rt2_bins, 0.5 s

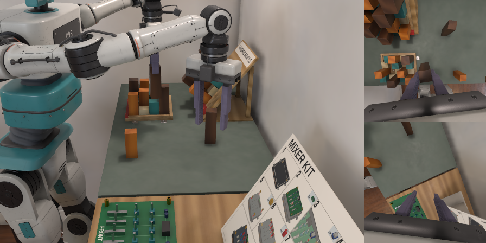R 606 -234 229, 0 0 -100, 93 -36 0, 58. L 374 186 231, 2 0 -100, 32 -95 1, 37. Camera 663 -1207 675, -12 90 -42, 99 14 1

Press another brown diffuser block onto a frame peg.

0 128 128 128 128 128 128 139 108 206 144 128 128 110 255
